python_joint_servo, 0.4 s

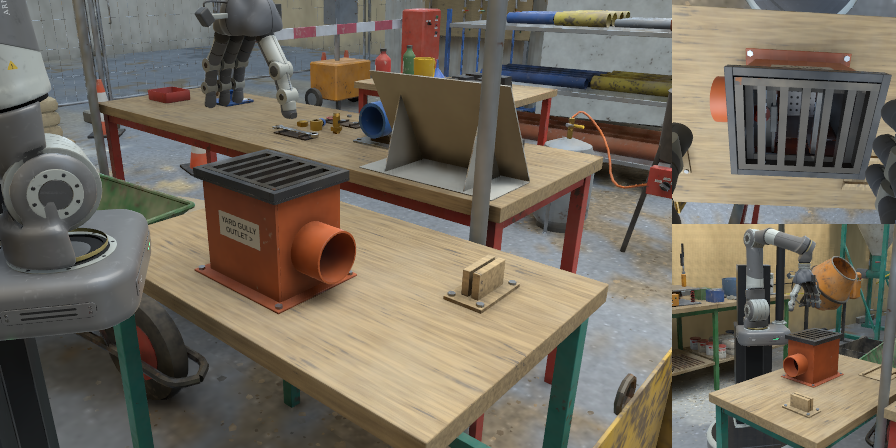R joints -19 -13 11 114 -26 94 -125, 358 183 362, 0 0 -100, -58 82 0, 149, tips 0 -87 176, 30 85 178, 0 85 178, -30 85 178. Torso joints 644. Base. Camera 298 -865 545, 17 91 -37, 98 -19 -1
arm.servo_j([-0.332, -0.219, 0.185, 1.982, -0.455, 1.644, -2.177])
arm.gripper.move(0.149)
arm.move_thumb(0.000, -0.087, 0.176)
arm.move_index(0.030, 0.085, 0.178)
arm.move_middle(0.000, 0.085, 0.178)
arm.move_ring(-0.030, 0.085, 0.178)
torso.move(0.644)
base.move(0.000, 0.000, 0.000)

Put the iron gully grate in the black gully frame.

finish()
